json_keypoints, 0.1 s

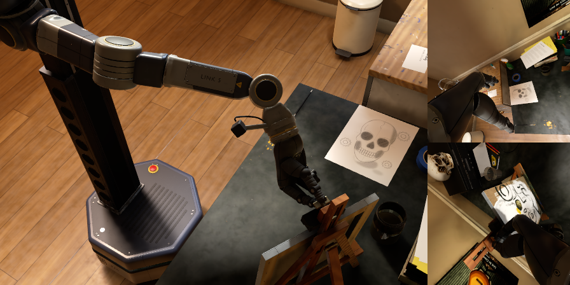R 832 -215 1251, 95 -31 -3, -12 -28 -95, 0, tips 18 40 124, 19 54 125, 6 50 124, -10 43 56, -22 42 51. L 588 268 1383, 0 0 -100, -95 -31 0, 96, tips 15 12 123, 21 -106 124, 4 -106 125, -13 -107 122, -28 -104 102. Camera 982 -722 2067, -38 50 -78, 84 53 -7
{"right": {"points": [718.1, -177.8, 1253.8, 833.3, -212.3, 1260.0, 830.9, -217.9, 1241.0], "thumb": [17.8, 40.4, 123.6], "index": [18.7, 53.7, 125.0], "middle": [6.2, 49.5, 124.1], "ring": [-10.5, 43.0, 56.0], "little": [-22.1, 42.2, 50.8]}, "left": {"points": [588.2, 268.1, 1503.3, 533.2, 250.2, 1383.2, 643.4, 286.3, 1383.4], "thumb": [15.0, 12.0, 123.1], "index": [21.1, -105.6, 124.2], "middle": [4.0, -106.2, 125.3], "ring": [-12.6, -106.9, 121.5], "little": [-28.2, -104.3, 102.2]}}

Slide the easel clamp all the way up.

{"right": {"points": [722.3, -178.1, 1276.3, 836.8, -214.5, 1284.3, 834.9, -219.4, 1265.0], "thumb": [15.0, 69.6, 108.5], "index": [19.5, 37.0, 117.3], "middle": [5.7, 44.3, 121.7], "ring": [-10.7, 43.3, 56.0], "little": [-21.8, 42.2, 50.7]}, "left": {"points": [588.4, 268.3, 1503.2, 533.4, 250.3, 1383.1, 643.6, 286.5, 1383.2]}}
